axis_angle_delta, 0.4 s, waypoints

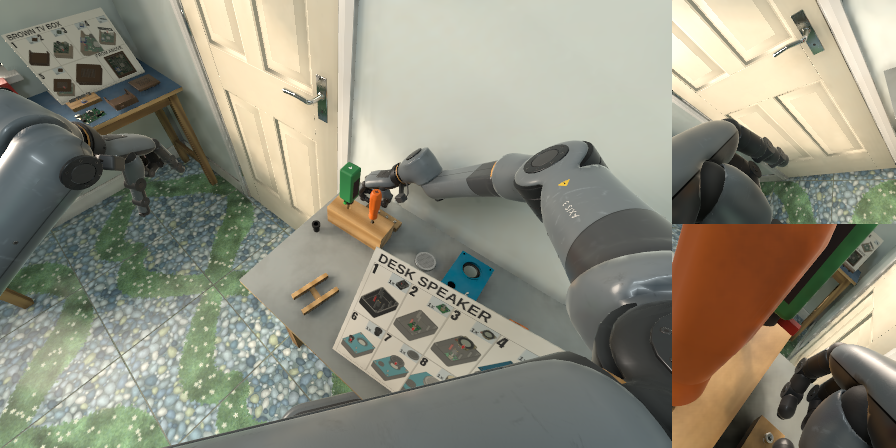R 662 -240 48, 0 0 -100, 71 70 0, 7, tips 17 29 107, 25 61 108, 6 44 75, -13 40 67. L 557 237 334, -1 0 -100, -94 34 1, 68, tips 17 12 122, 29 -101 125, 6 -44 75, -13 -40 66. Base. Head -11 54. Camera 122 -14 733, 57 -12 -81, -20 -98 0

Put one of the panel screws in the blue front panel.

right position: 0.5 0.0 -3.1; rotation: -0.40 -0.91 -0.14 0.3; gripper: 0.6; thumb: 0.0 0.1 0.0; index: 0.0 0.1 0.0; middle: 0.0 0.0 0.1; ring: 0.0 0.0 0.1
left position: 0.0 0.0 0.0; gripper: 6.8; thumb: 0.0 0.0 0.0; index: 0.0 -0.4 -0.2; middle: 0.0 0.0 0.0; ring: 0.0 -0.1 -0.1
base: 0.0 0.0 0.0
head: 0.1 -0.1
